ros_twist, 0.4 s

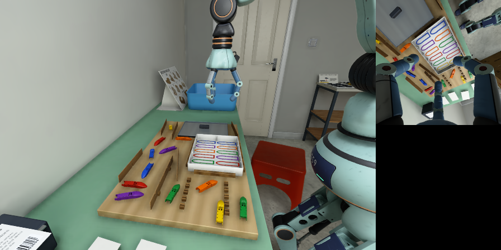R 408 -5 1037, 0 -1 -100, -50 87 0, 74, tips 0 -51 147, 36 21 147, -36 21 147. Base. Camera 378 592 1181, 21 -90 -39, -97 -22 -2

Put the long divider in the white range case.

twist: {linear: {x: 0.081, y: 0.119, z: -0.074}, angular: {x: 0.01, y: -0.01, z: 0.62}}
gripper: {position: 0.039}
thumb: {thumb_x: 0.000, thumb_y: 0.037, thumb_z: 0.000}
index: {index_x: -0.033, index_y: -0.017, index_z: 0.000}
middle: {middle_x: 0.033, middle_y: -0.018, middle_z: 0.000}
cmd_vel: {linear: {x: 0.000, y: 0.000}, angular: {z: 0.000}}
